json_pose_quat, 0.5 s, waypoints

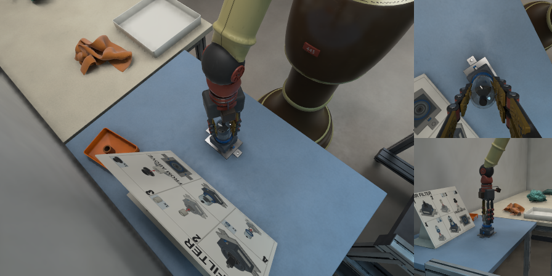R 621 0 94, 0 0 -100, -88 47 0, 46. Base. Camera 847 224 717, -25 -35 -90, -72 69 -6
{"arm": {"position": [0.621, 0.000, 0.094], "rotation": [0.001, 0.515, -0.857, -0.002], "gripper": 0.046}, "base": [0.000, 0.000, 0.000]}

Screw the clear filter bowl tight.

{"arm": {"rotation": [0.001, -0.016, -1.000, -0.001], "gripper": 0.036}, "base": [-0.001, 0.000, 0.000]}
